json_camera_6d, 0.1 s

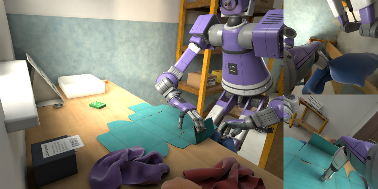R 208 141 760, 17 98 0, 52 -9 -85, 96, tips 15 -18 120, 21 109 122, 4 109 124, -13 110 120. L 404 224 894, -60 79 8, 31 32 -89, 0, tips -2 -46 120, 20 -40 122, 9 -52 128, -13 -48 123. Base. Camera 1155, 2 -94 -33
{"right": {"position": [0.208, 0.141, 0.760], "rotation": [0.839, -0.147, 0.524, 0.516, -0.093, -0.852], "gripper": 0.096, "thumb": [0.015, -0.018, 0.120], "index": [0.021, 0.109, 0.122], "middle": [0.004, 0.109, 0.124], "ring": [-0.013, 0.110, 0.120]}, "left": {"position": [0.404, 0.224, 0.894], "rotation": [0.734, 0.517, 0.440, 0.310, 0.321, -0.895], "gripper": 0.000, "thumb": [-0.002, -0.046, 0.120], "index": [0.020, -0.040, 0.122], "middle": [0.009, -0.052, 0.128], "ring": [-0.013, -0.048, 0.123]}, "base": [0.000, 0.000, 0.000]}

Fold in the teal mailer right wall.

{"right": {"position": [0.216, 0.156, 0.762], "rotation": [0.837, -0.161, 0.523, 0.501, -0.159, -0.851], "gripper": 0.096, "thumb": [0.020, -0.001, 0.124], "index": [0.021, 0.109, 0.122], "middle": [0.004, 0.109, 0.124], "ring": [-0.012, 0.109, 0.120]}, "left": {"position": [0.404, 0.225, 0.894], "rotation": [0.735, 0.516, 0.441, 0.310, 0.322, -0.894], "gripper": 0.000, "thumb": [0.017, -0.071, 0.109], "index": [0.018, -0.030, 0.116], "middle": [0.005, -0.037, 0.120], "ring": [-0.013, -0.047, 0.122]}, "base": [0.000, 0.000, 0.000]}
